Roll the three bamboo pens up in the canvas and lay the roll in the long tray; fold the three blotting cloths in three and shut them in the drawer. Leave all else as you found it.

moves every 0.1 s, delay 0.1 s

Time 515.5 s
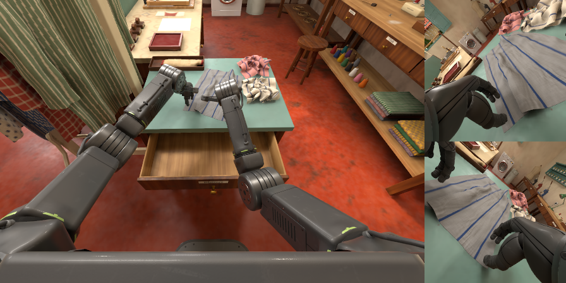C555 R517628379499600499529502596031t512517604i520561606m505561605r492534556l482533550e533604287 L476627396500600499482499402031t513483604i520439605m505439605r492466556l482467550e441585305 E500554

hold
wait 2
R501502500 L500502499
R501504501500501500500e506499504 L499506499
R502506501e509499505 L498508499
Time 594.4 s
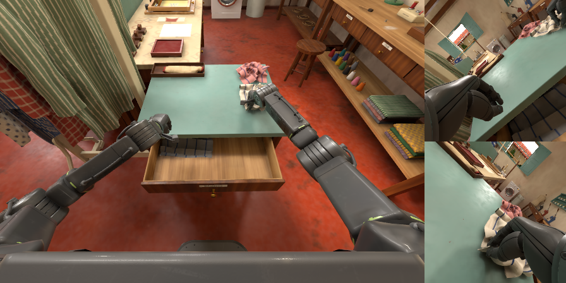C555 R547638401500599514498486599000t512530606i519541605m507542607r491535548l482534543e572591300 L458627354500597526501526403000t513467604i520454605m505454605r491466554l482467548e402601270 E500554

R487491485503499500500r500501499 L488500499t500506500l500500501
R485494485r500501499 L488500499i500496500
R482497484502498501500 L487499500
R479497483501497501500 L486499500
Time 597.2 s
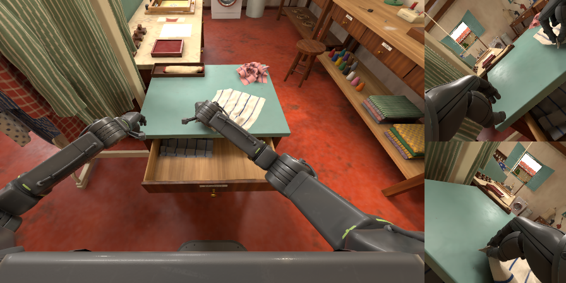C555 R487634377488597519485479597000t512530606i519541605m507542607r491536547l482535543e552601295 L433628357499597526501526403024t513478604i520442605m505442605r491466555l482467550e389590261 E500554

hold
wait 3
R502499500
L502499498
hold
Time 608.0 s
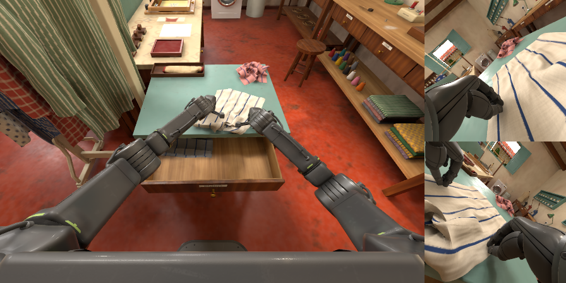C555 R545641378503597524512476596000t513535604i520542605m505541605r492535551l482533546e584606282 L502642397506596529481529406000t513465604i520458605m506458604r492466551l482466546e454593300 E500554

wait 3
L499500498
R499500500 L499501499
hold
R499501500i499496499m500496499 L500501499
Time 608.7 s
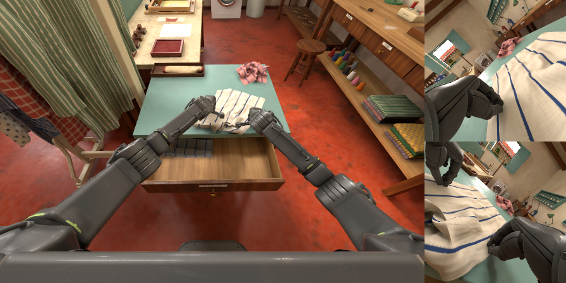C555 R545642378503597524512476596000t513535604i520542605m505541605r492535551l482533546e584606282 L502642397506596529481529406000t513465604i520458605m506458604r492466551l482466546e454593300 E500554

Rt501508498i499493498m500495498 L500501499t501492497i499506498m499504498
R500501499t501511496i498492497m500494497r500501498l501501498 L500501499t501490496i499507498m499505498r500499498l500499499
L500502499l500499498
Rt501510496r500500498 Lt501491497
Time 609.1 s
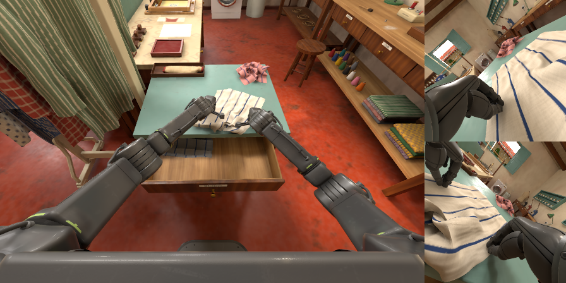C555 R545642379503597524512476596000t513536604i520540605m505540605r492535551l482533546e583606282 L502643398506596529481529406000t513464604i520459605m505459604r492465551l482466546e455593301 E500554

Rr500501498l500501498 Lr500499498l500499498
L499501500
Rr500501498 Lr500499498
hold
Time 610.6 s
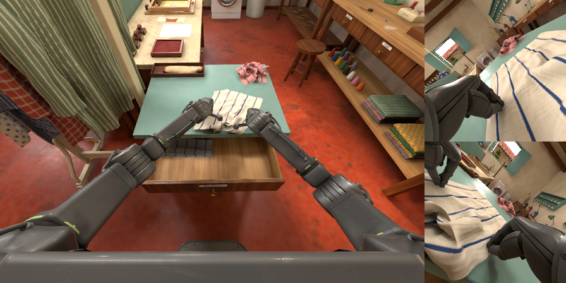C555 R543642378503597524510476596000t513536604i520541605m506541605r492536547l482535543e583606282 L498643394505596529484529406000t512463604i520460605m505459605r492464547l481464543e450597298 E500554

R489501496500498500500 L487502486499497500500
R490501496500498500500 L487501486499497500500
R490501496500498500500 L486501486500497500500
R490501496500498500500 L487501486500497500500
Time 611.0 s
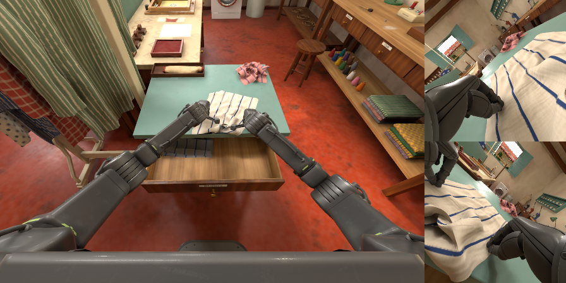C555 R539642377502597524508475597000t513536604i520541605m506540605r492536547l482535543e582607282 L494643390504596528487528405000t512463604i520460605m505458605r492464547l481464543e445600295 E500554

R490501496500498500500 L487501487499497500500
R490501496500498500500 L487501487499497501500
R490501497500498500500 L487501487499497501500
R490501496500498500500 L487502486499497500500
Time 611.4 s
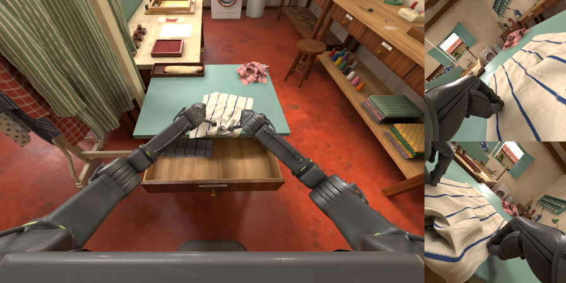C555 R536642376502597525506475597000t513536604i520541605m506540605r492536547l482535543e581607282 L490643386503596528491528404000t512463604i520460605m505458605r492464547l481464543e440603292 E500554

R489501496500498500500 L487502486499497500500
R489501496500498500500 L487502486499497500500
R490501496500498500500 L487501487500497500500
R490501496500498500500 L487502487500497500500
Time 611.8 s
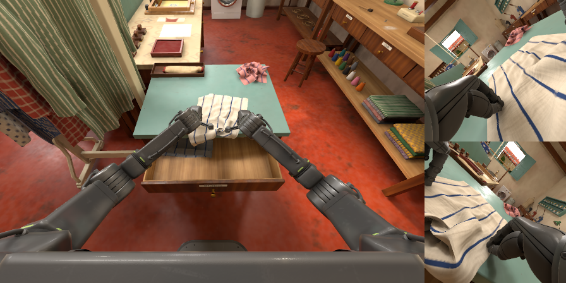C555 R533642375501597525504475597000t513536604i520541605m506540605r492536547l482535543e579608282 L486643381502596527494527404000t512462604i520460605m505458605r492464547l481464543e436605289 E500554

R490501496500498500500 L487502487499497500500
R490501496500498500500 L487502486499497501500
R490501496500498500500 L488502486499497501500e488502493
R490501496500498500500 L487502486499497501500
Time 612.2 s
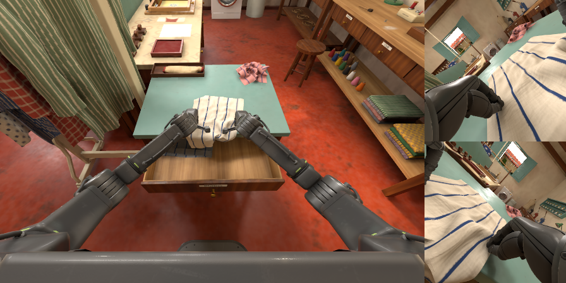C555 R530642374501597525502475597000t513536604i520541605m506540605r492536547l482535543e578608282 L483643378501596527497527404000t512462603i520460605m505458605r492464547l481464543e432607286 E500554

R490501497499498500500 L488502487499497500500
R492501497499498500500 L489502489499497500500
R493501497 L491502491
R496501498500499500500 L494502494
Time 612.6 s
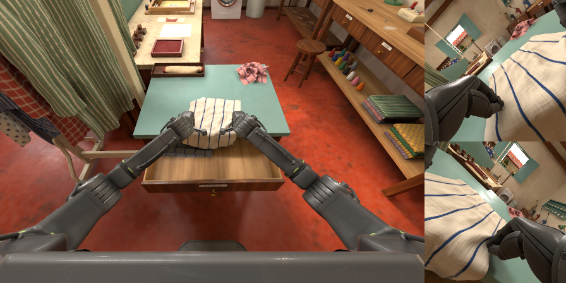C555 R527642373500597524499476597000t513536604i520541605m506540605r492536547l482535543e577609283 L479643373500596527501527404000t512462603i520460605m505458605r492464547l481464543e428608283 E500554

hold
hold
hold
hold
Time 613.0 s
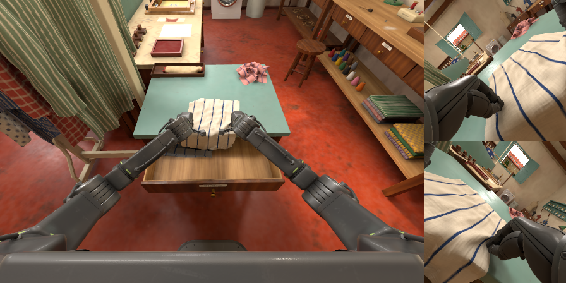C555 R526642373500597525499475597000t513536604i520541605m506540605r492536547l482535543e577609283 L478643372500596526501526404000t512462603i520460605m505458605r492464547l481464543e426609282 E500554

hold
hold
hold
hold
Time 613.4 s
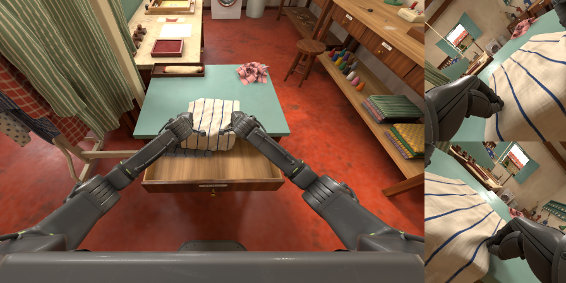C555 R526642373500597525499475597000t513536604i520541605m506540605r492536547l482535543e577609283 L478643372500596526501526404000t512462603i520460605m505458605r492464547l481464543e426608282 E500554

hold
hold
hold
hold
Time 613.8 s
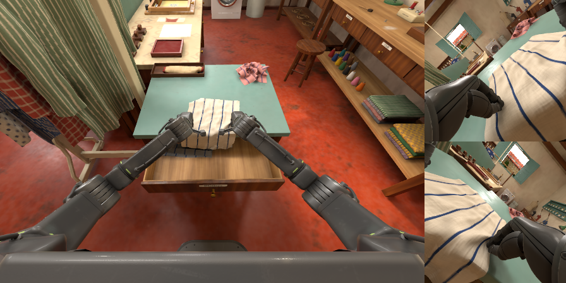C555 R526642373500597525499475597000t513536604i520541605m506540605r492536547l482535543e577609283 L478643372500596526501526404000t512462603i520460605m505458605r492464547l481464543e426608282 E500554

hold
hold
hold
hold
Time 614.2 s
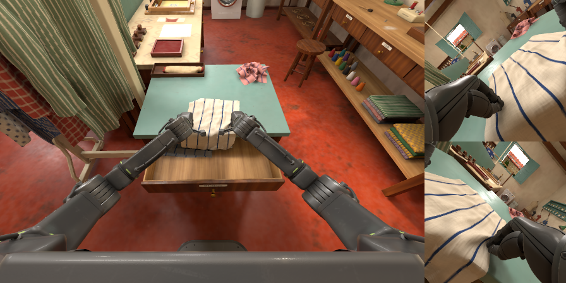C555 R526642373500597525499475597000t513536604i520541605m506540605r492536547l482535543e577609283 L478643372500596526501526404000t512462603i520460605m505458605r492464547l481464543e426608282 E500554

hold
hold
hold
hold
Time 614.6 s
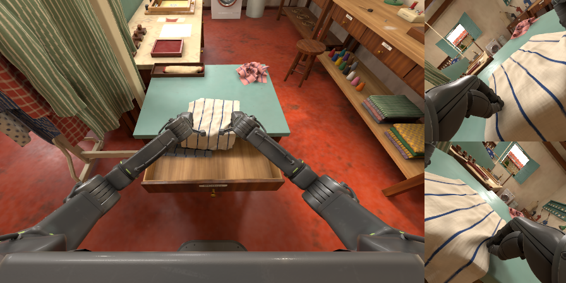C555 R526642373500597525499475597000t513536604i520541605m506540605r492536547l482535543e577609283 L478643372500596526501526404000t512462603i520460605m505458605r492464547l481464543e426608282 E500554

hold
R500501502 L499502501
R500501505 L499502504
R500501510501500500500 L499502509
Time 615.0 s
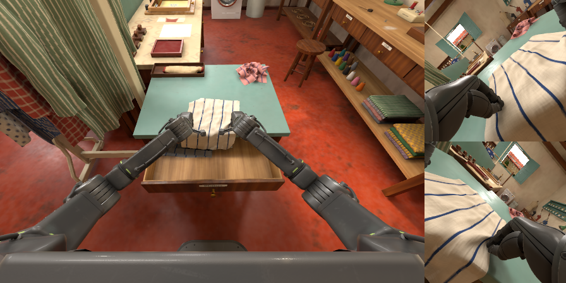C555 R526642374500597525499475597000t513536604i520541605m506540605r492536547l482535543e577609283 L478643373500596526501526404000t512462604i520460605m505458605r492464547l481464543e427608282 E500554

R500501514 L499502513501499500500
R500501516502500500500 L499502515
R500501517 L499502515
R500501516 L499502514501500501500
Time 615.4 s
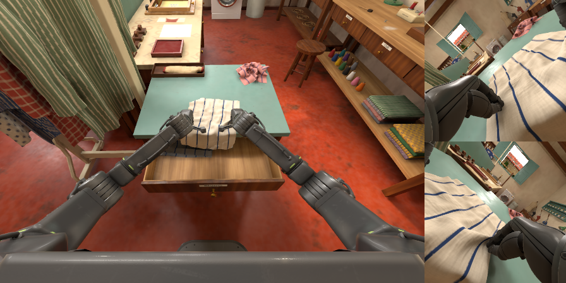C555 R526642378500597526498474597000t513536604i520541605m506540605r492536547l482535543e575608285 L477643377500596527502527404000t512463604i520460605m505458605r492464547l481464543e428608284 E500554

R500501516501500500500 L500502514
R499501516 L500502515
R500501516502500500500 L499502515501500500500
R500501517e492492511 L499502515
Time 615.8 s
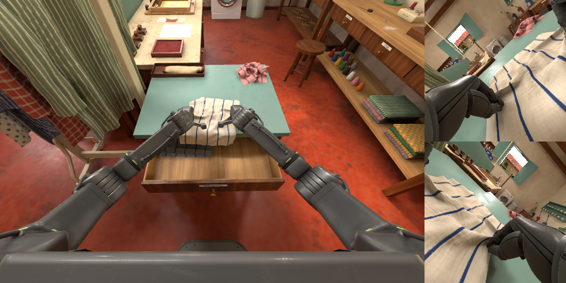C555 R526642384500596527498473596000t513536604i520541605m506540605r492536547l482535543e572606288 L477643382499596528501528404000t512462604i520460605m505458605r492464547l481464543e431606287 E500554

R500502517e492491511 L499502515501500500500
R500501517501500500500 L500502515501500500500
R500502516501500500500 L500502515
R500501516502500500500 L500502515501500500500
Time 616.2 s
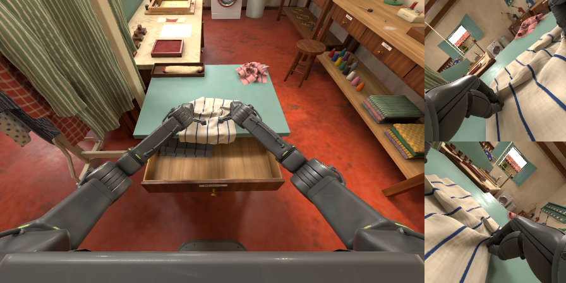C555 R526642390500596528498472596000t513536604i520541605m506540605r492536547l482535543e569603292 L477643387500596529501529404000t512463604i520460605m505458605r492464547l481464543e434604290 E500554

R500501516 L499502515
R500501516 L499502515501500500500
R500502516501500500500 L499502515501500500500
R500501514 L499502512
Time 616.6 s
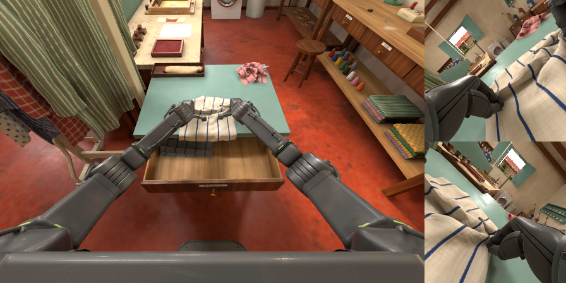C555 R526642396500596530498470596000t513537604i520541605m506540605r492536547l482535543e565600295 L477643393500596530501530404000t512462604i520460605m505458605r492464547l481464543e437602293 E500554

R500501511502500500500 L499502510
R500501506 L500502506
hold
hold
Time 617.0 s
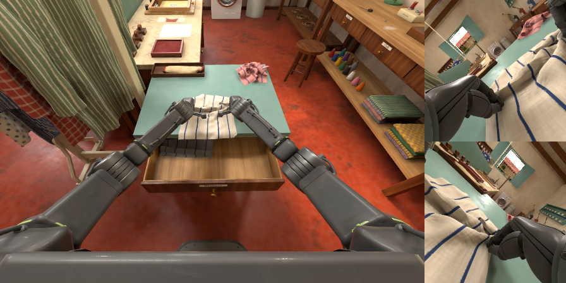C555 R526642399500595531498469595000t513537604i520541605m506540605r492536547l482535543e562598297 L477643396500595530501530405000t512462604i520460605m505458605r492464547l481464543e440600295 E500554

hold
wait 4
R500498499t501508497i498494498 L499499499501500501500
R500493499501501500500t500504498i499498499m499499498r500499501l500500501 L499495498502500501500t501497499i499501499m500501499r500501501l501502502
R501488497502501500500t500498500i501506501m500504499r500498505l501498505 L499489497503500501500t501503500i500496500m500497500r500501504l501503503
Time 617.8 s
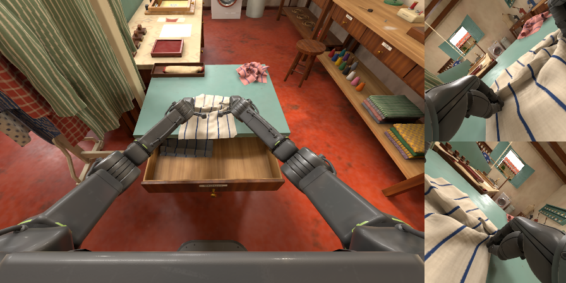C555 R526642399500595531498469595000t513537604i520541605m506540605r492536547l482535543e562598297 L477643396500595530501530405000t512463604i520460605m505458605r492464547l481464543e440600295 E500554

R501483493503501500500t500498500i500505500m500504500l500499504 L499484493505500500500t500503500i500495500m500496500r500502508l501502506
R500482486506500500500t500493501i501510501m500509501r500499504l500499503 L498482487507500500500t501508500i502490500m500492500l500501505e485505491
R500483479509500500500t500488501i500510500m500513501l500500501 L497483481510500500500t501512501i502486501m500487501e480510485
R500484469511500500500t500487500i500515500m500513500r500500502l500500501 L495483472512500500500t501513500i500485500m500488500
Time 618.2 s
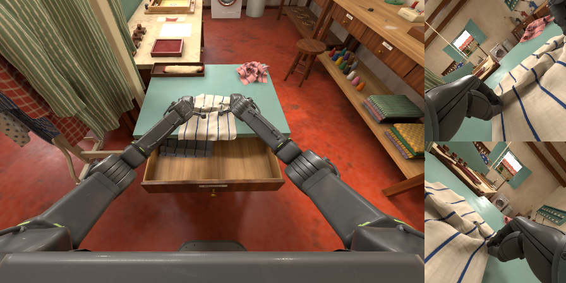C555 R526638397500594534499466594000t512533604i520544606m506545605r492534552l482534547e565600295 L477639394499594535501535406000t512467604i520457606m505454605r492466554l482467548e436602292 E500554

R500485459513500500500t500491500i500511499l500500501 L494484463513500500500t500509500m500492500l500500501
R500487450513500500500r500500502l500500501e528525462 L494486455513500500500i499495499
R500490446514500500500t500499500i500501500m499500500l500500501 L494489451513500500500t500501500i500499499
R500494446515500500500t500495500i500505500m500505500r500500502l500500501 L495494451514500500500t500505500i500495499m500495500
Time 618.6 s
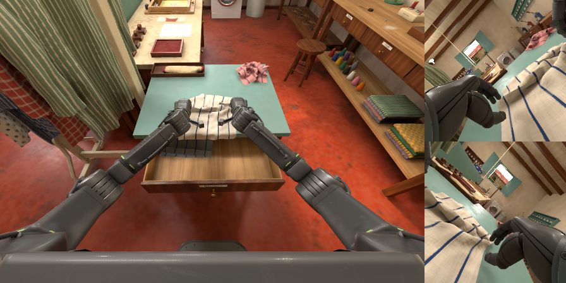C555 R526633387500589546499455589023t512521604i520557605m506558605r492534553l482533548e574608284 L475633385499588547501547412024t513479604i520443606m505443605r492466555l482467550e427608283 E500554

R500499449515500501500t500490500i500510500m500510500 L496499453515500500500t500511500i500489500m500489500
R499505452516500500500t500489500i500511500m500511500l501499501 L497505454517500500500t500511500i500489500m500489500e487518455
R499509454517499500500i500508500 L498509455517500500500
R498511460515499500500e505514459 L499511460515500501500i500497500
